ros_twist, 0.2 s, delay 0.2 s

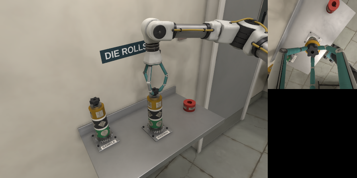R 596 -90 1060, 0 0 -100, -100 -3 0, 40, tips 0 -27 199, 24 13 199, -21 13 199. Base. Camera 67 322 1444, 76 -43 -48, -54 -84 -10

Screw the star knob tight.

twist: {linear: {x: 0.001, y: 0.004, z: -0.001}, angular: {x: 0.01, y: 0.01, z: -2.06}}
gripper: {position: 0.025}
thumb: {thumb_x: 0.000, thumb_y: 0.000, thumb_z: 0.000}
index: {index_x: -0.002, index_y: 0.005, index_z: -0.002}
middle: {middle_x: 0.000, middle_y: 0.000, middle_z: 0.000}
cmd_vel: {linear: {x: 0.000, y: 0.000}, angular: {z: 0.00}}
